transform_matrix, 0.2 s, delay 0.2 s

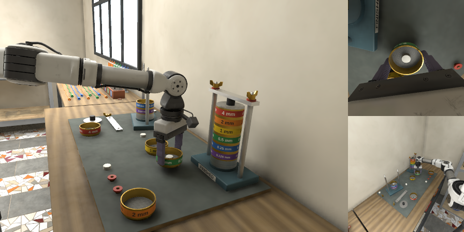R 843 -244 916, 0 0 -100, -72 -70 0, 79. Base. Camera 698 -916 1264, 21 93 -30, 98 -20 5
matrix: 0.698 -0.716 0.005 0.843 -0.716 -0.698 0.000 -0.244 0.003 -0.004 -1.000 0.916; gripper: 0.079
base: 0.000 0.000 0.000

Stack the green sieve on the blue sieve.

matrix: 0.700 -0.715 0.004 0.797 -0.715 -0.700 0.001 -0.173 0.002 -0.004 -1.000 0.960; gripper: 0.070
